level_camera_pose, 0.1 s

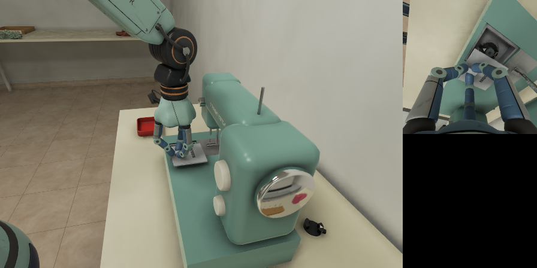R -55 340 473, 0 100 1, 97 0 25, 8, tips 0 -12 146, 11 6 146, -11 6 146. Base. Camera 447, 1 52 85, 100 -2 0
R486585368500600501597500525008t500500500i500500500m500500500 B500500500

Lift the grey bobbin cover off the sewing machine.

R489586358500600500597500525009t500519489i476487483m525487482
